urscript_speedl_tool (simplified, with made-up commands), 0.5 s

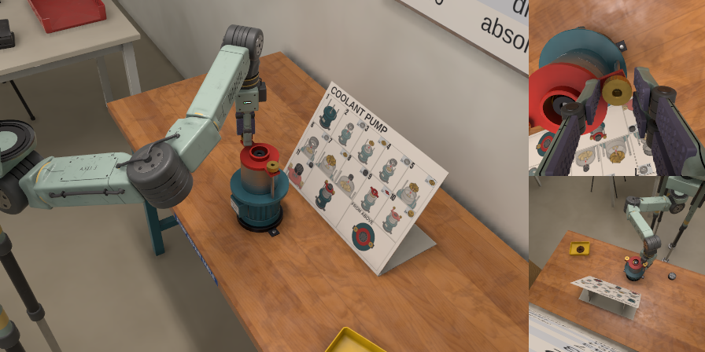R -42 826 1042, 0 100 0, -12 0 99, 33. Base. Camera 1809, 0 68 73, 100 0 0

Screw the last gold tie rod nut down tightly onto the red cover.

speedl(in_tool([0.000, 0.000, 0.000, 0.00, 0.00, -1.55]), a=5)
rq_move(219)
set_base([0.000, 0.000, 0.000])
